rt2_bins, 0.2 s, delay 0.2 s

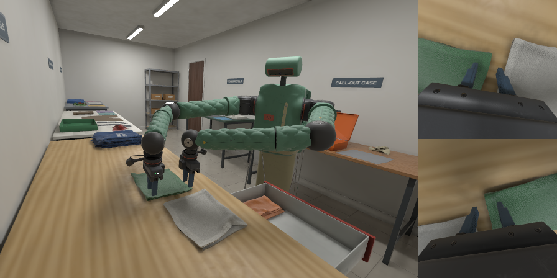R 920 -334 854, -6 -10 -99, -46 -88 12, 42. L 774 -255 853, -6 -10 -99, 47 88 -12, 42. Base. Camera 1466 207 1264, -86 -45 -24, -48 88 6

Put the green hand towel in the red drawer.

0 128 128 128 128 128 128 164 128 128 128 128 128 128 165 128 128 128
